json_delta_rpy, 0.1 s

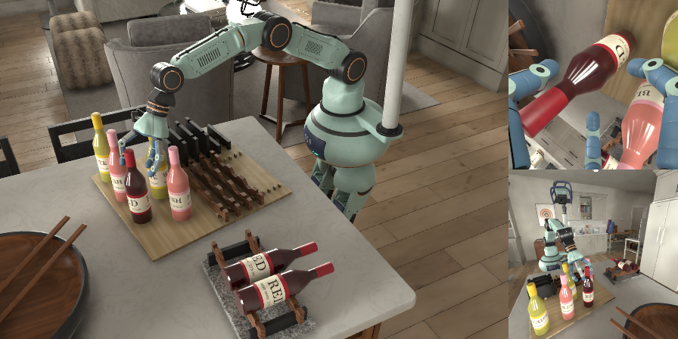R 770 173 183, 47 23 -85, -87 25 -42, 81, tips 0 -49 146, 43 24 147, -42 24 146. Base. Camera 926 1261 954, -33 -73 -60, -90 43 -2

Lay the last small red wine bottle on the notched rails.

{"arm": {"position": {"x": 5.3, "y": 2.5, "z": -10.7}, "grip": 0.58}}
